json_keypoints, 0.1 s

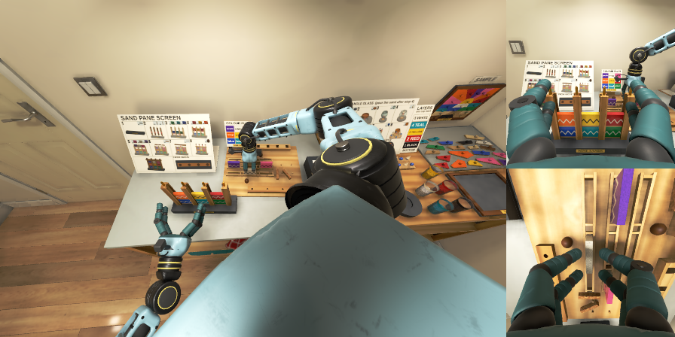R 431 -405 82, 0 0 -100, 65 -76 0, 23, tips 18 -20 131, 19 19 131, -19 20 131, -19 -20 131. L 398 -54 249, 65 -75 8, -75 -66 0, 110, tips 19 63 131, 19 -63 131, -19 -63 131, -19 63 131. Base. Head -49 55. Camera 101 -55 761, 37 -43 -82, -75 -66 0
{"right": {"points": [430.8, -405.0, 201.5, 417.4, -389.1, 81.5, 445.2, -421.2, 81.6], "thumb": [18.3, -19.6, 130.6], "index": [18.6, 19.2, 130.6], "middle": [-18.6, 19.7, 131.4], "ring": [-18.6, -19.6, 131.3]}, "left": {"points": [319.9, 35.9, 238.5, 349.3, -97.0, 248.6, 447.3, -11.8, 248.7], "thumb": [18.6, 63.1, 131.4], "index": [18.6, -63.0, 131.0], "middle": [-18.6, -63.2, 131.2], "ring": [-18.6, 63.1, 130.9]}, "base": [0.0, 0.0, 0.000], "head": [-0.847, 0.966]}

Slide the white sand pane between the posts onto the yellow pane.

{"right": {"points": [429.8, -403.5, 197.6, 416.3, -387.6, 77.5, 444.1, -419.8, 77.7], "thumb": [18.2, -19.1, 130.6], "index": [18.6, 19.1, 130.2], "middle": [-18.6, 19.6, 131.4], "ring": [-18.6, -19.6, 131.4]}, "left": {"points": [319.7, 36.0, 238.6, 349.2, -96.8, 248.7, 447.1, -11.8, 248.8], "index": [18.6, -63.1, 130.6], "middle": [-18.6, -62.9, 130.6], "ring": [-18.6, 62.8, 131.0]}, "base": [0.0, 0.1, 0.000]}
